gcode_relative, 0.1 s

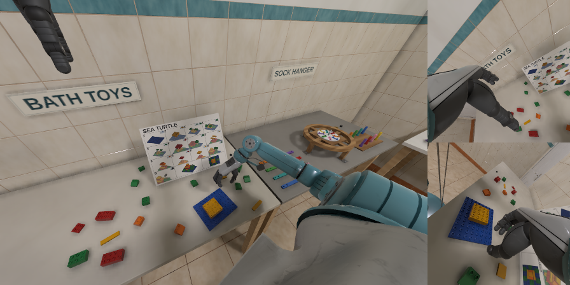R 387 -355 86, 0 0 -100, 42 91 0, 38, tips 15 22 124, 24 75 125, 6 75 125. L 472 -32 598, 0 0 -100, -100 0 0, 96, tips 15 12 123, 21 -106 124, 4 -106 125. Base. Camera 110 -55 634, 61 -50 -62, -63 -77 0

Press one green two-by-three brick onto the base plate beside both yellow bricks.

T1 G91 G1 X9.3 Y-24.3 Z0.9 A0.0 B0.1 C-5.7 S44.6
